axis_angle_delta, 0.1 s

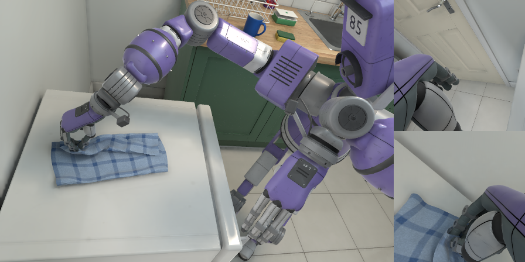R 607 -497 897, 0 0 -100, 79 -62 0, 0, tips 18 45 121, 23 58 125, 6 54 124, -10 44 56. L 531 -34 1069, 0 0 -100, -100 0 0, 96, tips 15 12 123, 21 -106 124, 4 -106 125, -13 -107 122. Camera 872 -68 1510, -64 -29 -71, -59 77 23

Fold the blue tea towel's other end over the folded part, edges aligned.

right position: 0.5 0.6 -1.4; rotation: 0.00 0.00 1.00 1.5; thumb: 0.0 1.2 -0.5; index: -0.2 -1.1 -0.4; middle: 0.0 -0.7 -0.3; ring: 0.0 -0.1 0.0
left position: 0.0 0.0 0.0
